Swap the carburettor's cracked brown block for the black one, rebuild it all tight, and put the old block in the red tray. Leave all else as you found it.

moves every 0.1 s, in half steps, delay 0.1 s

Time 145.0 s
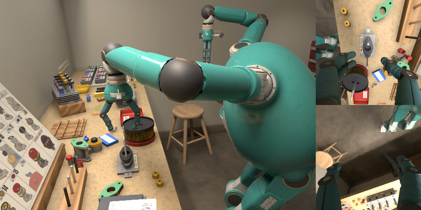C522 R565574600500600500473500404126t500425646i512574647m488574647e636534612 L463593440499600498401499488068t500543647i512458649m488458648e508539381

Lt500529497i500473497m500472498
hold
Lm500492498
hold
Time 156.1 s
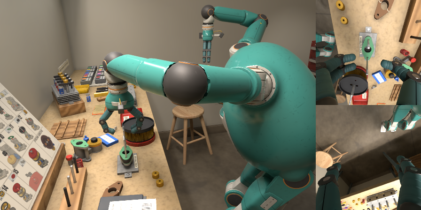C522 R565574600500600500473500404126t500425646i512574647m488574647e636534612 L463596440498600503401499487052t500535632i512466633m488466633e510540379

L500476500
hold
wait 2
Lt500502502i500499502m500498502
Lt500509508i500490508m500490508
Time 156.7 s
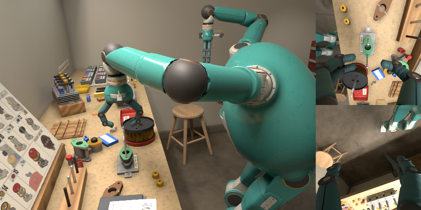C522 R565574600500600500473500404126t500425646i512574647m488574647e636534612 L463593440498600502401499487053t500536632i512465634m488466634e510539379

Lt500525514i500475513m500475513
Lt500533511i500468511m500468511
Lt500530506i500472506m500472506
Lt500518500i500484501
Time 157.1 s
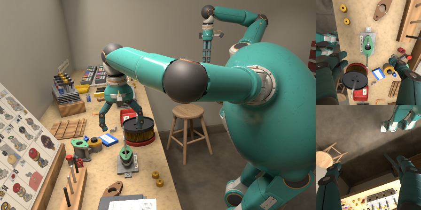C522 R565574600500600500473500404126t500425646i512574647m488574647e636534612 L463593440498600502401499487117t500568646i512433647m488433647e510539379

Li500493500m500493500
hold
Li500499500
L489496505500494498500t500491500i500508500m500508500
L470490512500484498500t500488500i500512500m500512500
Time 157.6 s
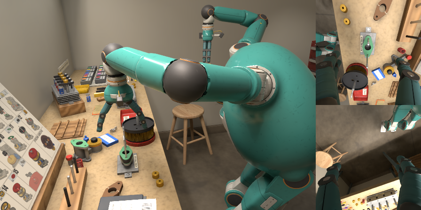C522 R565574600500600500473500404126t500425646i512574647m488574647e636534612 L463593440499600502401499485126t500573646i512428647m488428647e509539380

L443488521500472498500t500488500e465492540
L417490530500458498500t500491499i500510499m500510499
L396494537498448499500t500493499i500510499m500510499
L384504540498442499500t500494500i500511500m500511500
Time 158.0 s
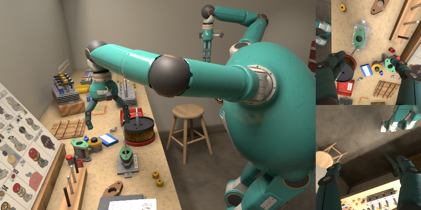C522 R565574600500600500473500404126t500425646i512574647m488574647e636534612 L446591446500600501410501457099t500559645i512443647m488443647e499539392

L386508539498442499500t500494500i500512500m500512500
L396514537498446499500t500494500i500512500m500512500
L415522530498456500500t500493500i500512500m500512500
L441536519499470502500t500492500i500512500m500512500
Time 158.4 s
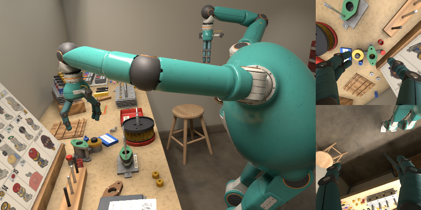C522 R565574600500600500473500404126t500425646i512574647m488574647e636534612 L424594454502600500433501426079t500552645i512456647m488456647e487543416

L466546511499482502500t500491500i500505500m500505500
L484552504t500491500i500505500m500505500
L496548501t500491500i500503500m500503500
L500536500t500496500i500502500m500502500
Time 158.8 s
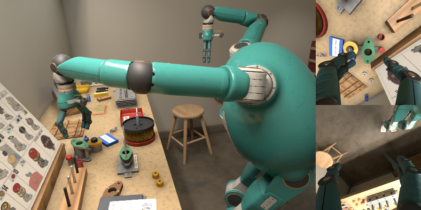C522 R565574600500600500473500404126t500425646i512574647m488574647e636534612 L419604455501600499439500421062t500542645i512463647m488463647e485548420

L500520498i500505500m500505500
Lt500499500i500501500m500501500
Lt500498500i500501500m500501500
Lt500493499i500503499m500503499
